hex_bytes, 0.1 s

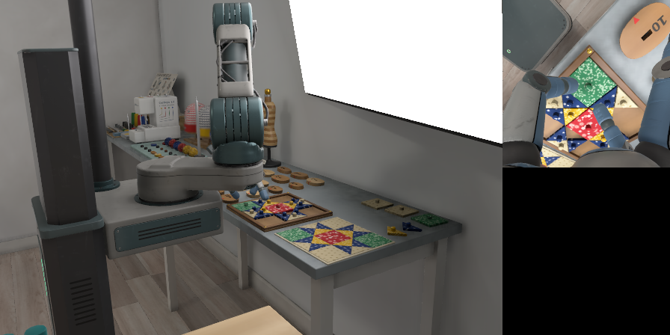R -33 404 1310, 5 100 0, 87 -4 49, 37, tips 0 -28 157, 124 0 139, 0 28 157, -124 0 139. Base. Camera 465, -1 24 97, 100 3 0

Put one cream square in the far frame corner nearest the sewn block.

7D28637EB7D980480FCB38008418008008008008007BB800800800800800800800
